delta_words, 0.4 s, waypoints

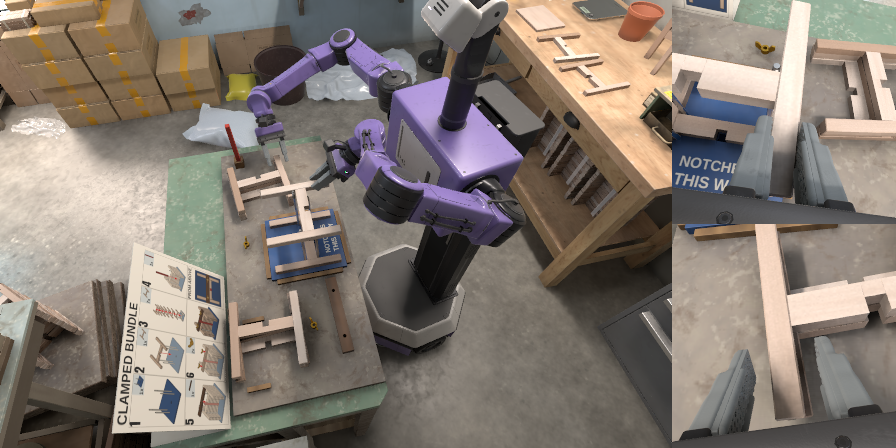R -224 962 918, 24 72 -65, -94 0 -34, 50. L -74 831 706, -73 67 -16, -21 0 98, 21. Base. Camera 1042, -2 83 56, 100 2 0

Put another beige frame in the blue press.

R down 6 away 1 tipaway 0 close 40 L down 50 tipaway 0 close 21 B500500500
